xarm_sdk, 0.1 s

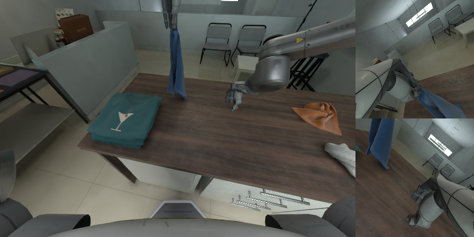R 550 -249 1003, 0 0 -100, 100 -5 0, 42, tips 14 22 134, 25 79 136, 7 80 136, -11 80 132. L 757 17 1262, 10 1 -100, -98 -15 -10, 0, tips 17 -40 134, 25 -51 135, 6 -52 136, -11 -51 132. Base. Head 0 49. Camera 134 -1 1379, 66 0 -75, 0 -100 0
right.set_servo_cartesian([550.2, -249.4, 1003.3, 179.9, 0.0, 87.2])
right.set_gripper_position(342)
right.move_thumb(13.8, 21.6, 134.2)
right.move_index(25.2, 79.3, 135.7)
right.move_middle(6.6, 79.8, 135.6)
right.move_ring(-11.3, 80.4, 131.7)
left.set_servo_cartesian([756.7, 17.3, 1262.2, -174.3, -0.2, -81.6])
left.set_gripper_position(0)
left.move_thumb(16.8, -39.7, 134.0)
left.move_index(25.0, -51.3, 134.8)
left.move_middle(6.3, -51.9, 135.8)
left.move_ring(-11.3, -51.0, 131.6)
base.move(0.0, 0.0, 0.0)
head.move(0.0, 48.7)

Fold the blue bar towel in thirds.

right.set_gripper_position(344)
right.move_thumb(13.8, 21.3, 134.2)
right.move_middle(6.6, 79.7, 135.6)
right.move_ring(-11.3, 80.7, 131.7)
left.set_servo_cartesian([756.7, 17.3, 1262.3, -174.3, -0.2, -81.6])
left.move_thumb(21.6, -79.5, 112.7)
left.move_index(17.9, -29.3, 122.9)
left.move_middle(5.1, -38.4, 128.0)
left.move_ring(-11.3, -51.7, 131.5)
base.move(-0.1, 0.2, 0.0)
head.move(0.1, 48.6)
